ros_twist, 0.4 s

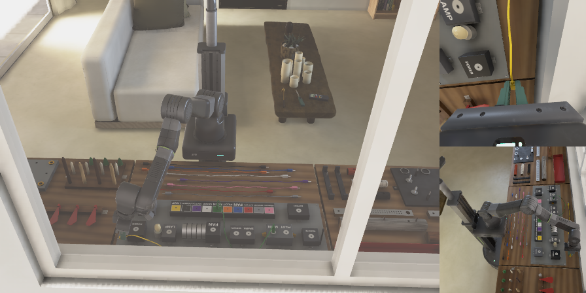R 723 -288 130, 0 -20 -98, 100 -1 0, 10. Base. Camera 1779 117 1422, -78 -3 -63, -4 100 0

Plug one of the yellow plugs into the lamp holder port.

twist: {linear: {x: -0.042, y: 0.032, z: 0.076}, angular: {x: 0.41, y: -0.07, z: -0.60}}
gripper: {position: 0.000}
cmd_vel: {linear: {x: 0.000, y: 0.000}, angular: {z: 0.000}}
